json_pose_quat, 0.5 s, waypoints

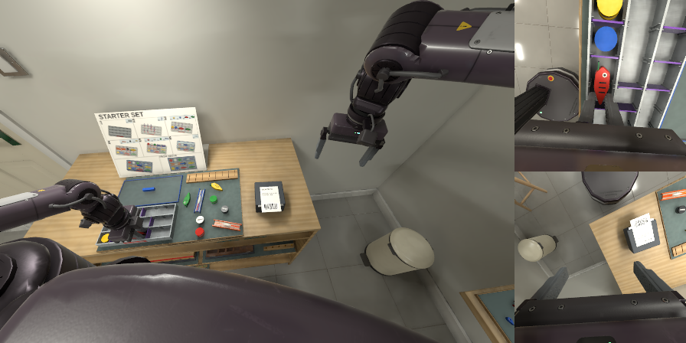R 496 -127 1187, 0 0 -100, 0 100 0, 110. L 234 493 887, 0 0 -100, 94 34 -1, 16. Base. Camera 127 20 1551, 59 14 -80, 23 -97 0
{"right": {"position": [0.496, -0.127, 1.187], "rotation": [0.001, 0.000, -1.000, 0.001], "gripper": 0.110}, "left": {"position": [0.234, 0.493, 0.887], "rotation": [0.002, -0.576, -0.817, 0.002], "gripper": 0.016}, "base": [0.000, 0.000, 0.000]}

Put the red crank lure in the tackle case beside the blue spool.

{"left": {"position": [0.234, 0.492, 0.875], "rotation": [0.001, -0.576, -0.818, 0.001], "gripper": 0.010}}
